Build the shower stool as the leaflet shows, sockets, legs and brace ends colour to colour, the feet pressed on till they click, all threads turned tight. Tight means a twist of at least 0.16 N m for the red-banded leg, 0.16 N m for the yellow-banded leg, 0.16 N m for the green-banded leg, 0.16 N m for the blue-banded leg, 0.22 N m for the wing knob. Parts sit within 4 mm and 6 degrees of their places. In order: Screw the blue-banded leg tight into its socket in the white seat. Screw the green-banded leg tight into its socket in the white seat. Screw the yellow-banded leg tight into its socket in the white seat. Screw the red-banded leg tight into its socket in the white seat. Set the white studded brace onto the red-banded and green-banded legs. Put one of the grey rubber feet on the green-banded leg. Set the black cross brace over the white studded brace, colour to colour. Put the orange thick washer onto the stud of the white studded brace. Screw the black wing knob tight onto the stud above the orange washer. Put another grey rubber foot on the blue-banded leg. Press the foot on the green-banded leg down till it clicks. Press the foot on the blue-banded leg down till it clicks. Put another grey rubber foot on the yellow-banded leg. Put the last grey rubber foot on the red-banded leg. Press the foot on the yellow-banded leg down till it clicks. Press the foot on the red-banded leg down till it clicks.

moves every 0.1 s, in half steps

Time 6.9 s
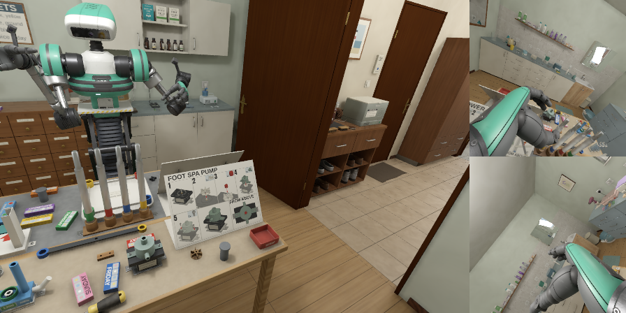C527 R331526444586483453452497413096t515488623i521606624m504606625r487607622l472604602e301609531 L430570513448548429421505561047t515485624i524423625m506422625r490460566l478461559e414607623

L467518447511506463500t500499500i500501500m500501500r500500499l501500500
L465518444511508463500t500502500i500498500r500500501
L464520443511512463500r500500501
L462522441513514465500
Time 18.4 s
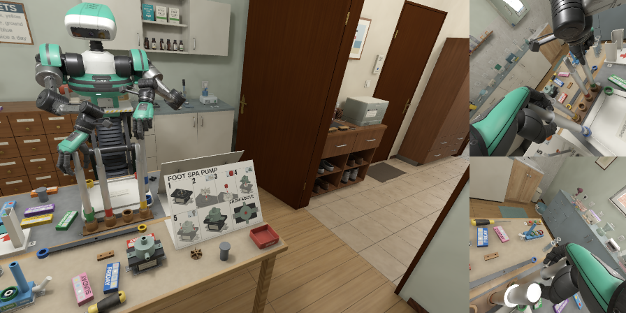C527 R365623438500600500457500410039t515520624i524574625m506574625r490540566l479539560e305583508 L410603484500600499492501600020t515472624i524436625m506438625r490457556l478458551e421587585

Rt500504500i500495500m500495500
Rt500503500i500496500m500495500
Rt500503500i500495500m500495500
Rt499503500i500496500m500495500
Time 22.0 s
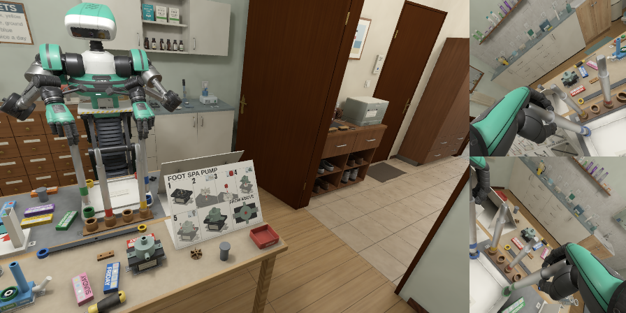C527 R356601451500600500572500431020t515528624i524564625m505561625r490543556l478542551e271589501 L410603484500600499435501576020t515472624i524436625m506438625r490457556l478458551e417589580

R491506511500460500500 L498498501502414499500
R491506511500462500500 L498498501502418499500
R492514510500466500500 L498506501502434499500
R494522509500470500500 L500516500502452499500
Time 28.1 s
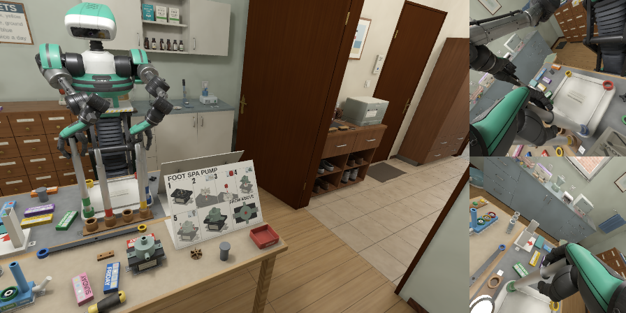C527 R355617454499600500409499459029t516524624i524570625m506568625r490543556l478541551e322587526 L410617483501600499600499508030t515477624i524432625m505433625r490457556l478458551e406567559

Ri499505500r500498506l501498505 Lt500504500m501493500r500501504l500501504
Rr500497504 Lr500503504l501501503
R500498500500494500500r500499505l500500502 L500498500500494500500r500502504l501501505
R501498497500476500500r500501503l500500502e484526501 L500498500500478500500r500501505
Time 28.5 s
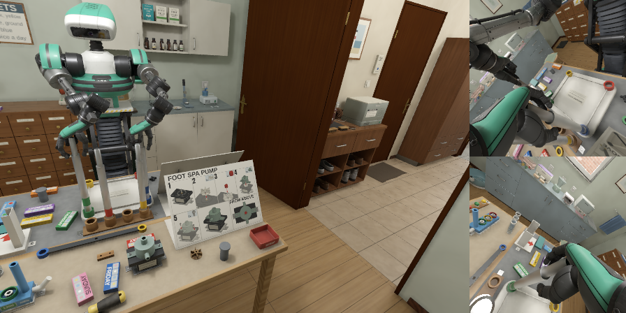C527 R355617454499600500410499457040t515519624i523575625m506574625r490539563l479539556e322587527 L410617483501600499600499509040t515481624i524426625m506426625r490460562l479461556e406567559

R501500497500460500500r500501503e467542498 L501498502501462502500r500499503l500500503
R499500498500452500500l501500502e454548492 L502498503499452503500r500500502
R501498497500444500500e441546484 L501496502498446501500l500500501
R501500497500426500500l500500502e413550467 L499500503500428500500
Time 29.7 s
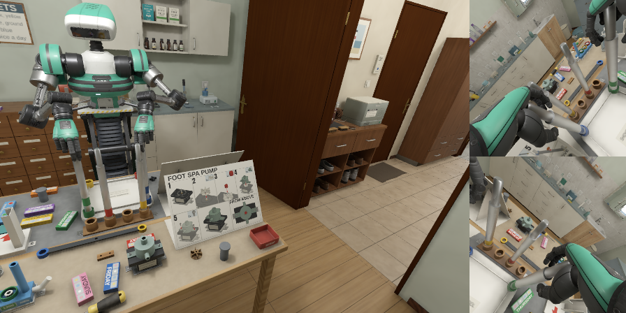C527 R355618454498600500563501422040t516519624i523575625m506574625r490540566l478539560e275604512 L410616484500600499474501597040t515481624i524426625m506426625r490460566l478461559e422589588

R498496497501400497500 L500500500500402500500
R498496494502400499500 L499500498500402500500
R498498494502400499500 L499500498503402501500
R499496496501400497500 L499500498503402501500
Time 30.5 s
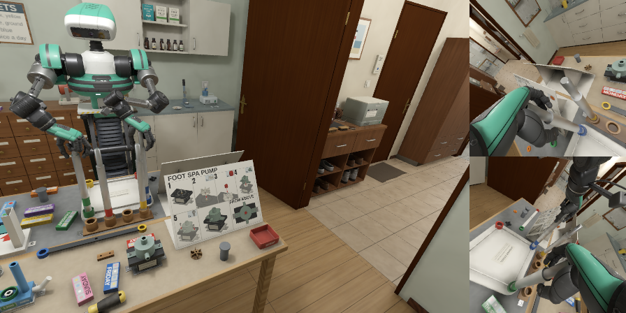C527 R355618454499600500588500548040t516519624i523575625m506574625r490540566l478539560e281586500 L409617483500600498400500498040t515481624i524426625m506426625r490460566l478461559e402588566

R500498500500450500500 L499498503503450501500e518412462
R500498500500460500500 L506498506503458501500e509424470
R499498503500462500500 L501498504503460501500e493440471
R498498501500464500500 L501498502500464500500e488452475
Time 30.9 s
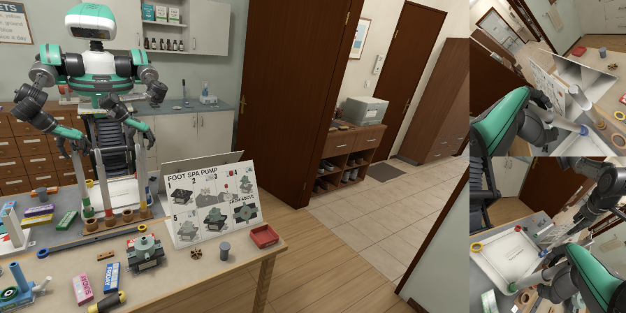C527 R355617454499600501572500569040t516519624i523575625m506574625r490540566l478539560e290577498 L410616484501600499404500471040t515481624i524426625m506426625r490460566l478461559e404573559

R497500499500478500500 L500498500500478500500
R500498500
hold
R501498502498500501500
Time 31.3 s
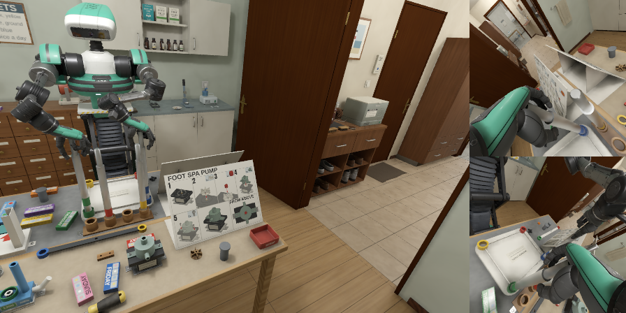C527 R355617454499600501565500576040t516519624i523575625m506574625r490540566l478539560e293574498 L410616483501600499407500462040t515481624i524426625m506426625r490460566l478461559e402570557

Rt499503500i500497500m500496500 Lt500497500i500502500m500503500
R502500499t499504500i500495500m500495500 L500498500501500502500t500495500i500504500m500505500
R502500496t500504500i500495500m500495500 L499496498t500495500
Rt500504500i500495500m500495500 Lt500496500i500503500m500504500
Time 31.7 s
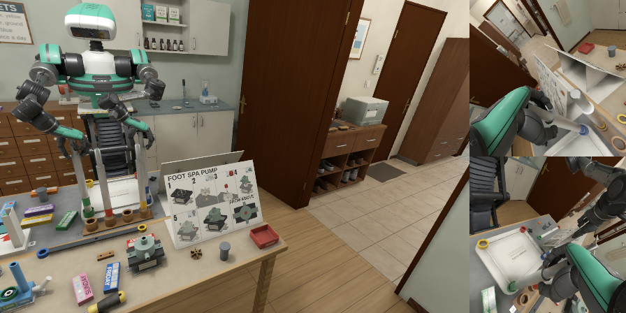C527 R355617453499600500565500576031t515523624i523570625m506569625r490540566l478539560e294573498 L410616483500600500407500462031t515476624i524430625m506430625r490460566l478461559e402569557

Ri500495500m500495500 L500500500t500496500i500503500m500504500e503488498
Rt500503500i500495500m500495500 Lt500496500i500503500m500504500e506490501
Rt500503500i500495500m500495500 Lt500496500i500503500m500505500
Rt500504500i500495500m500495500 Lt500496500i500503501m500505500
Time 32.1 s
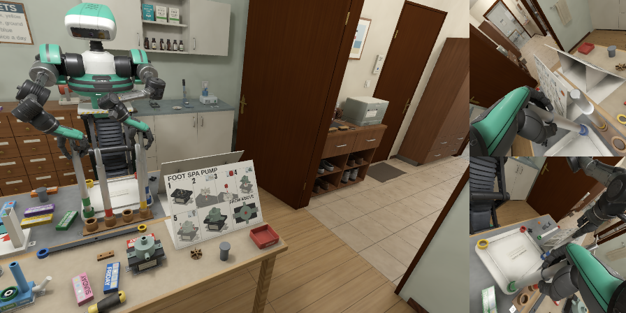C527 R355617453499600500565501576023t515526624i524564626m506564626r490540566l478539560e294573498 L410616483500600500407500462024t515473624i524433625m506435626r490460566l478461559e403568557

Rt500504499i500498499m500498499 Lt500501500i500503501m500499500
Rt501513497i499495498m500495497r500500498l500500498 Li500504501
R497500499500508500500t502521493i499491496m499491495r500500497l501500497 L498500501500508500500i500506500
R499500498500538500500t502521493i498489496m499490495r500500497 L500500500500536500500t500494499i499504499m500503499e535496523
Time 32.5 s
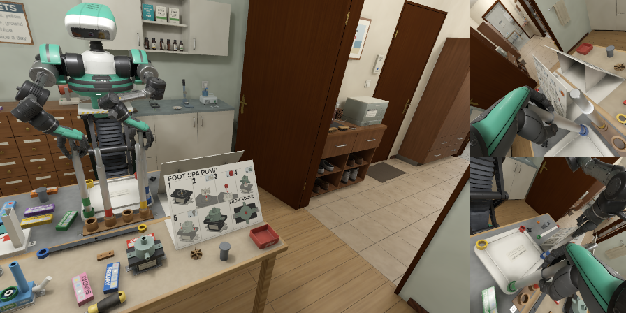C527 R355617453499600500566501575021t515528624i524564625m506563625r490540564l479539558e293574498 L410616483500600500407500464025t515474625i524436626m506433625r490460566l478461559e403568557

R500500500499568498500t502521493i498488496m499488495r500500497l501501497 L498500501500566500500t501487497i499506497m500507498r500500498l501499498
R498498501499588498500i498488497r500500497 L498498501500586500500r500500497
R498498501499598498500m500489496r500500497l500500498 L498498501500594500500t500487497i499506498r500500497l501499497
R500498500500602500500r500500497l500500498 L500498500498596501500t500486496i498508498m499507498r500500497
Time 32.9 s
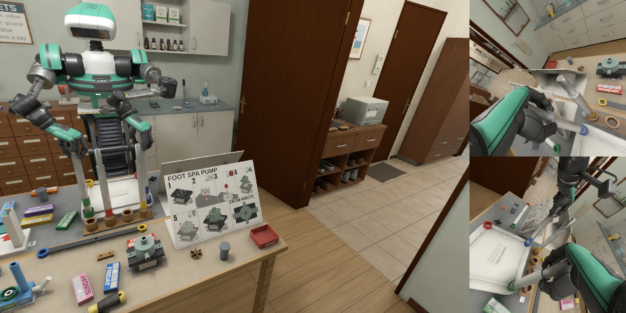C527 R355618453499600500598501518020t515528624i524563625m506563625r490540560l479540554e278589501 L410616483500600501403500526021t516472624i524437625m507435625r490460563l479460556e416568567

R501498502499602498500 L501498502498596501500t500483495i498509497m499508497r500500497l500500498
R501500502499600498500r500501497l500501498 L501498502497598499500t500481494i498510497m500509496r500500497l500500498
R499500503499600498500 L501498502499598498500t500479493i498511496m500510496r500500497l500500498
R501500502502600499500e502534528 L503498501500598500500t500478493r500499497l500499498e539490561
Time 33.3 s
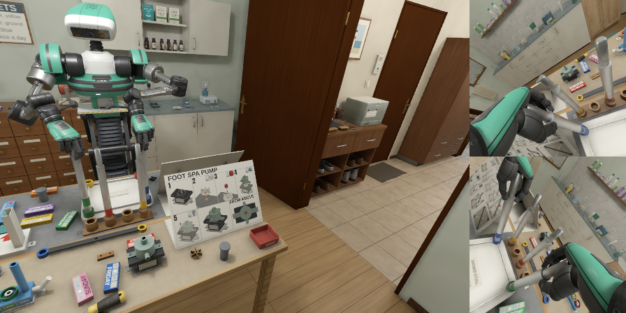C527 R355618453499600499586500450020t514528624i524563625m507563625r490541557l478541552e269599507 L409617483501600501442500582020t516471624i524437625m506436625r490460559l479460554e427568581

R501500502502600499500t503521493r500501499l500501499 L503498501498596501500m500511496l500499498
R501500502500602500500 L503498501498596501500r500499498l500499498
R501500502498602501500 L503498501498596501500
R503498501500600500500r499501499 L504498499499596503500
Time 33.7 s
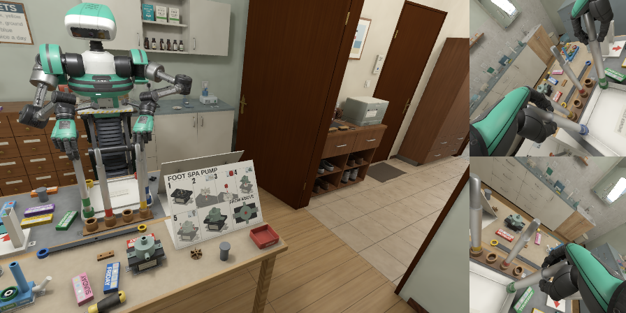C527 R355618453500600499532499405020t514528624i524563625m507563625r490542557l478542551e276603512 L409617484501600500507500600020t516471624i524437625m506435625r490459557l478459552e432566589

R503500501501598502500e572490507 L503498498499594503500t499479493r499499499l500499499
R501500502501598502500e572474495 L503500498498594501500
R501498502501600502500 L503500498498594501500
R501498502501596502500 L501500497499592503500
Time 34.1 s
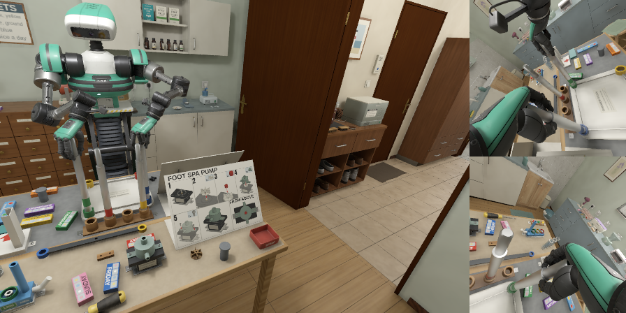C527 R355618453500600500464500407020t514528624i524563625m507563625r490542556l478542551e290600513 L410617484501600500567500574020t516471624i524437625m506435625r490458556l478458551e429568584

R502496499500588500500e599474529 L501500497501586502500
R502496499500580500500t504521493r500501500e616476557 L499500498501578502500
R501498502501572502500e616466564 L500500500500570500500
R501498504502566503500e599448547 L498500501500564500500
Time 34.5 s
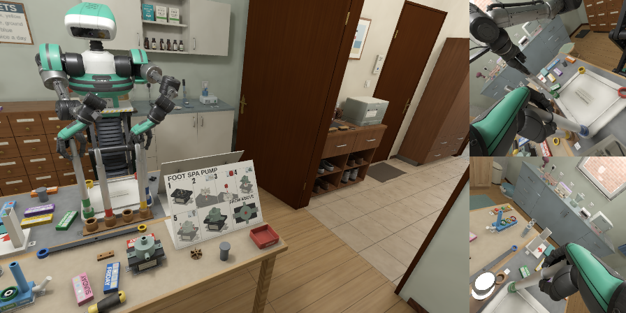C527 R355618452501600499424500435020t514528624i524563625m507562625r490543556l478542551e311595522 L410617483500600499594500535020t515471624i523437625m506435625r490458556l478458551e418567569

R500498507501558502500e574442525 L497500502502558499500
R502498506499538503500 L497500502503538501500t499481494i499509498m499511496r500499499
Lt500479493i499510497m499512495
L498498501500502500500r500499500
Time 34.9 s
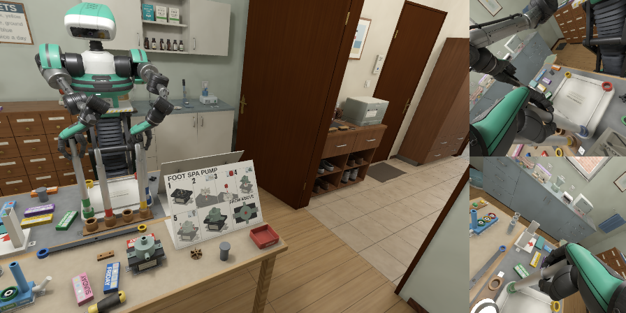C527 R355618453499600499409499459020t515528624i524563625m507562625r490543556l478542551e321587525 L410617483500600500600500507020t515471624i524438625m506436625r490457556l478458551e406562558

L498498501i499509497m500511495
hold
Rt502516495i499491497m499492496 Lt500486496i499505498m500507497
Rt501505499i499497499m500497499 Lt500495499i499502500m500503499
Rt500499500i500501500m500501500 Lt500501500i500499500m500499500
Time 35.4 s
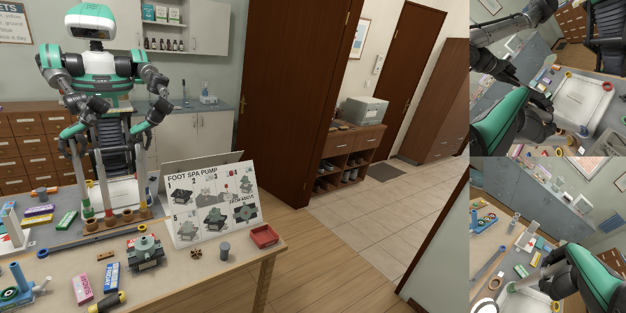C527 R355618453499600499409499459022t515527624i524564626m506563626r490543556l478542551e321587525 L410617483500600500600500508021t515473624i524438625m506435625r490457556l478458551e407563558

Rt500499500i500501500 Lt500501500i500499500m500499500
Rt500498500i500501500m500501500 Lt500501500i500498500m500498500
Rt500498500i500502500m500502500 Lt500501500i500497500m500498500
Rt500495500i499506499m500507499r500499501l500499501 Lt500504500i500493500m500495500r500501501l500501501
Rt500493500i499510499m500510499r500498504l500498504 Lt500508499i500490500m500493500r500500503l501503503
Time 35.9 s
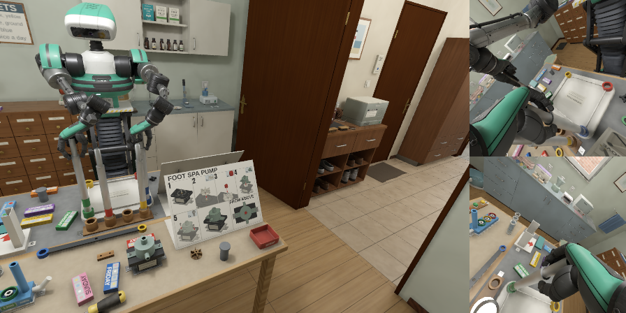C527 R355618453499600499409499459029t515524624i524568626m506568626r490543556l478541551e321587525 L410617483500600500600500508028t515476625i524433625m506432625r490457556l478458551e407563558

Ri500507500m500507500r500499503l500499503 Lt500506500m500494500r500501504l501503504
Rt500498500i500503500r500499506l501498503 Li499496500r500503504l501501505
R500500500500496500500r500499505l501499504 L500500500500496500500r500502505l500500503
R498500501500476500500i500499500r500499505 L500500500500476500500t501499500r500501505l501501503
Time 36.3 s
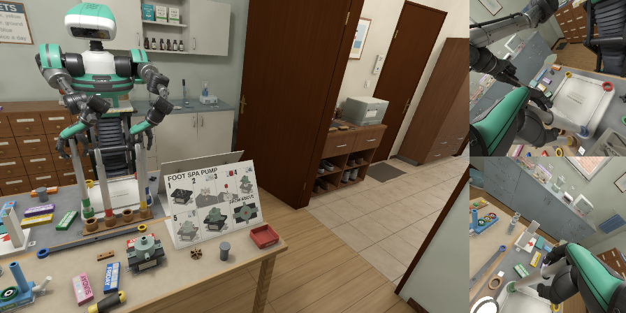C527 R355618453499600499409499458040t515519624i524575625m507575625r490540563l478539556e321587525 L410617483500600500600500509041t514482624i524426625m506426625r490460562l478461556e407563559

R498500501500454500500r500500502l500501503e461552502 L501500502500454500500r500499503l500500502e574520566
R499500503500440500500r500500502l500500502e441560491 L502500503500442500500r500500502
R500498500500426500500e421558476 L499498503500430500500l500500501
R500500500503408501500e400554466 L498498501500412500500r500500501l501500501
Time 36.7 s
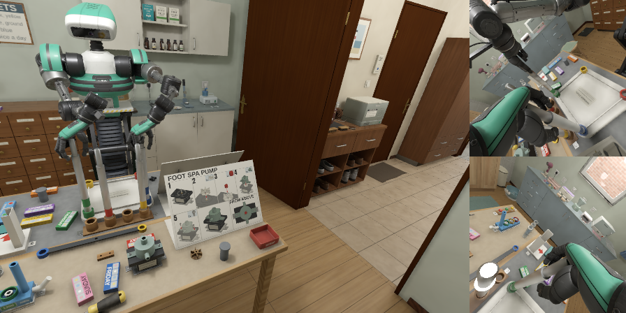C527 R355618453499600499433499426040t515520624i524574625m507575625r490540566l478539559e310598524 L410617483500600501589499545040t515481624i524426625m506426625r490460565l478461558e421566572

R498502501503398501500 L500498500498400501500
R498500501500400500500e399536476 L497498499498400501500
R498498501500404500500e392514462 L498498501498404501500
R498500501502406499500e397500458 L498498501498408501500
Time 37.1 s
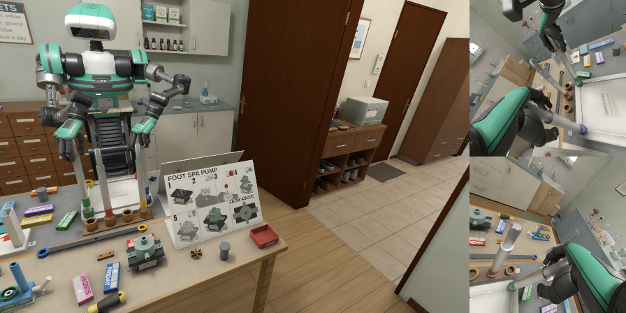C527 R355618453498600499497499400040t515520624i524574625m507575625r490540566l478539560e289605517 L410617484500600501540499592040t515481624i524426625m506426625r490460566l479461559e431565587

R499500498502406499500 L499500498498410501500
R499500498502404499500 L499500498500406500500
R499500498502400499500 L501498497500400500500
R499500498502396499500 L501498497500396500500
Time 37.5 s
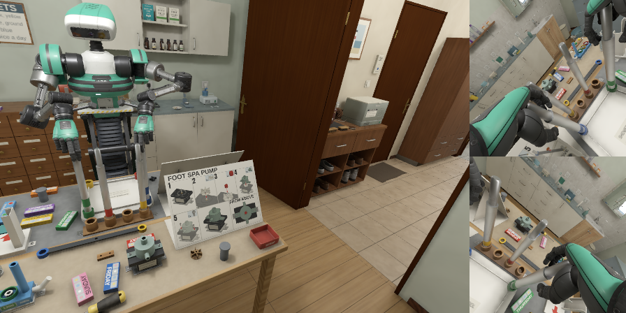C527 R355618454498600500561501421040t515520624i524574625m507575625r490540566l478539560e275604512 L409617484500600500475500597040t515481624i524426625m506426625r490460566l479461559e431563587

R498498497502392499500 L500500500500394500500
R498498494502390499500 L500500500500392500500
R498496494502390499500 L502500499502390499500
R499496496502390499500 L502500499503390501500
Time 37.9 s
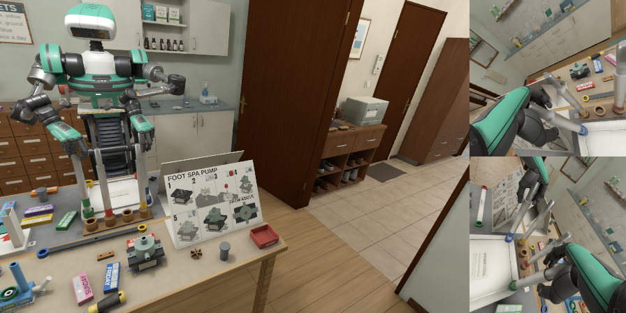C527 R355618454498600499599502487040t515520624i524574625m507575625r490540566l478539560e273597506 L410617483500600499416500554040t515481624i524426625m506426625r490460566l479461559e424565575

R501496497502390499500 L498500501503390501500e426506419
R502498499502396499500 L499500503503396501500
R500498500502402499500 L499500503503404501500
R500498500500420500500 L498502504503422501500e433494447
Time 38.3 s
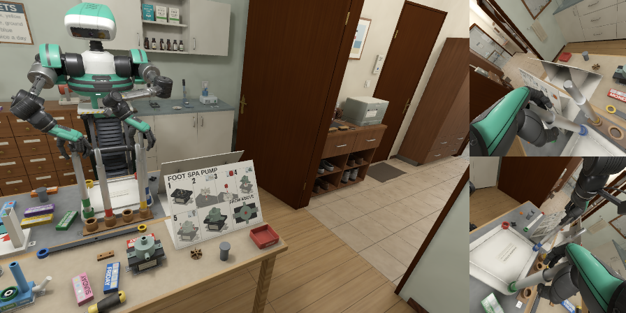C527 R355618453499600500582501557040t515520624i524574625m507575625r490540566l478539560e286582499 L410617483500600499401499484040t515481624i524426625m506426625r490460566l479461559e409567561

R500496500500456500500 L496500505503456501500
R498498501500486500500 L499498503502484499500
hold
hold
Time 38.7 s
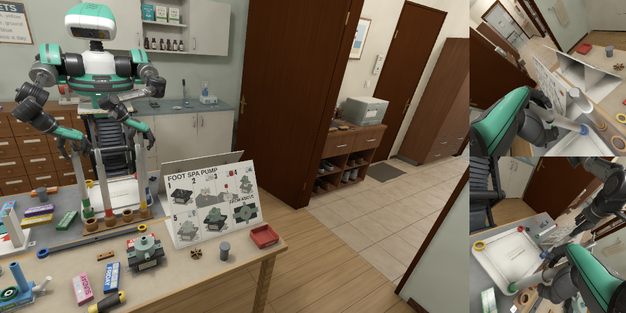C527 R355618453499600500569500573040t515520624i524574625m507575625r490540566l478539560e292576498 L410617483500600499407500464040t515481624i524426625m506426625r490460566l479461559e404566557

hold
hold
R502502499
hold
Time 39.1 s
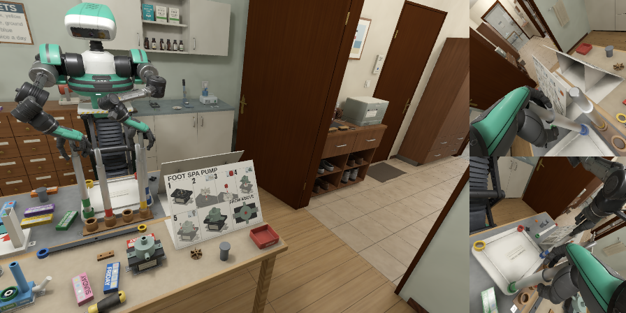C527 R355618453499600500569500572040t515520624i524574625m507575625r490540566l478539560e292576498 L410617483500600500407500464040t515481624i524426625m506426625r490460566l479461559e404566557

R500500500
hold
hold
R501498497t500503501i500496500m500495500 L501498497t500496500i500504500m500504500
R499498496t500504501i500495500 L502498496t500495500i500505500m500505500
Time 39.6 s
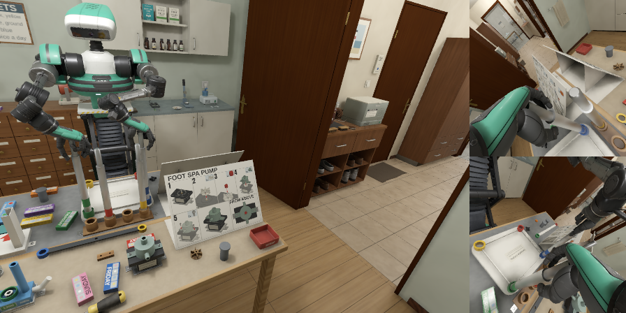C527 R355618453499600500569500572038t515520624i524573625m506573626r490540566l478539560e292575498 L410617483500600500407500464038t515480624i523427625m506427625r490460566l479461559e404566557

R499498496t500504500i500495500m500494500 Lt500495500i500505500m500505500
Rt500505500i500495500m500494500 Lt500496500i500505500m500505500
Rt500505500i500495500m500494500 Lt500496500i500505500m500505500
Rt500505500i500495500m500494500 Lt500496500i500505500m500505500
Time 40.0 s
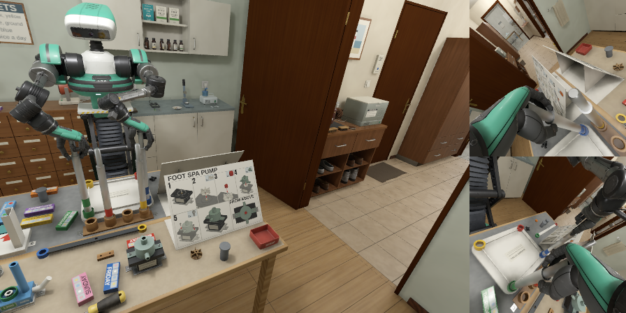C527 R355618452499600500569500572024t515527625i524566625m507565626r490540566l478539560e293575498 L410617483500600500407500464025t515474625i524434625m506434625r490460566l479461559e403566557

Rt500505500i500495500m500499500 Lt500495500i500505500m500505500
Rt500505499i500498500m500497499 Lt500501500i500501500m500502500
Rt501513496i499495498m499493497r500500498l501501498 Lt500491498i499504499m500503499r500500499
R500500500500506500500t502520493i498491497m499489495r500500497 L499500498500506500500t501482494i499508497m500507496r500500497l500500498
R500500500500536500500t501516495i499493497m500491496r500500497l501501497 L499500498500536500500t502476492i498511496m500510495
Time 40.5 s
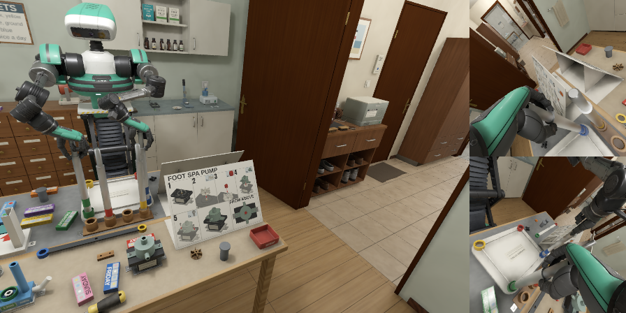C527 R355618452499600500570501571021t515529624i524564625m506564625r490540564l479540558e292575498 L410617483500600500406500466021t515472624i524436626m506436625r490460565l479461559e404566557

R500500500500570500500t501516496i499492498m500491497r500500497 L500500500500568500500r500500497l501500497
R500498500500592500500r500500497l500500498e411580519 L501498502500590500500i498513496m500511496r500500497e575492558
R500498500499604498500t501519495i499491498m499490497r500500497l500500498 L499498503500600500500r500500497l501499498
R500500500499608498500t502521493i498490497m499489495r500500497l500500498 L500498500500604500500r500500497l500500498
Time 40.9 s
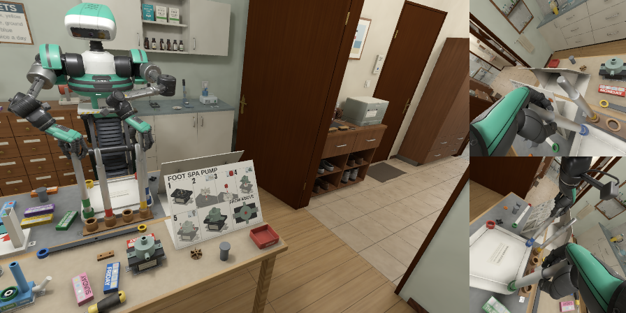C527 R355618452498600500598502520020t515529624i524564625m506564626r490540561l479540555e277590501 L410617483500600500403500522020t516471624i524436625m506437625r490460561l479461555e417565567

R501500502499610498500t502523492i498489496m499488495r500501497l500501498 L500500500500606500500e564492577
R500500500501610497500r500501497l500501498 L498500501498608501500r500499497l500500498
R500500500501610497500m500488495l500501498 L498500501498608501500e548488571
R500500500500610500500r500501498l500501498 L498500501498606501500
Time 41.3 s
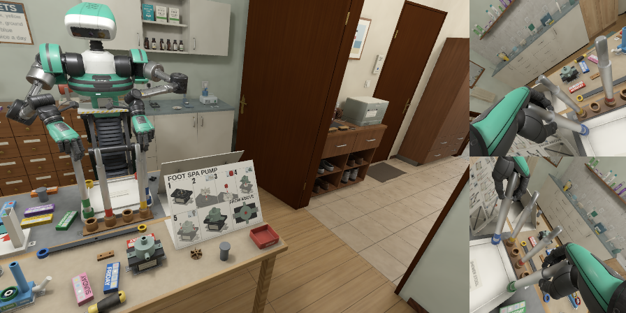C527 R355618452499600500589501454020t515529624i524564625m506564625r490541558l478541553e269599507 L410617483501600500437500578020t516471624i524436625m506437625r490459558l479460553e429563582

R503498501500608500500 L500500500501604502500t500479493r499499498l500499499
R502498499500604500500 L500500500501600502500e513492527
R502498499500598500500t503523492r499502499 L499500498498594501500
R500498500500594500500 L500500500498590501500r500498499l500499499
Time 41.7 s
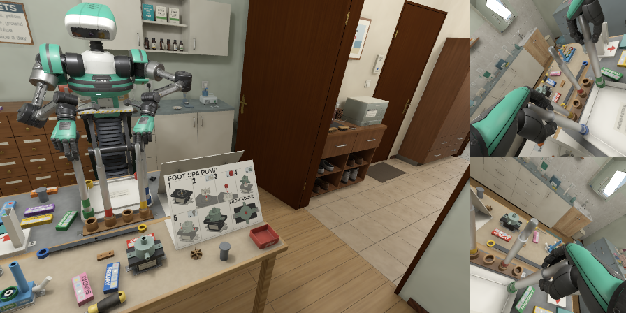C527 R355618452500600500526500404020t515529624i524563625m506564625r490542556l478542551e277602511 L410617483501600500513500599020t516471624i524436625m506437625r490458556l478459552e432562588

R500498500498594501500 L500500500501590502500
R501498502499596503500e582478503 L500500500501592502500
R501498502501586502500 L499500498498584501500
R500498500501574502500 L500500500498572501500
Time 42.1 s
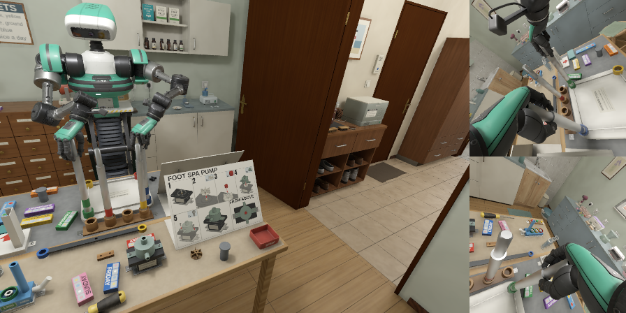C527 R355619452500600499463500407020t515529624i524563625m506564625r489543556l478542551e292599512 L410617483500600500568500573020t516471624i524436625m506437625r490457556l478458551e428566581

R502496499501566502500e572474517 L498500501500564500500
R502496499500562500500e591480542 L498500501500560500500
R500496500500558500500e596480556 L500500500499558498500t501480494i499511497m499510496
R498496504501554502500e588466549 L500500500501554497500t501482495i499510497m499509496
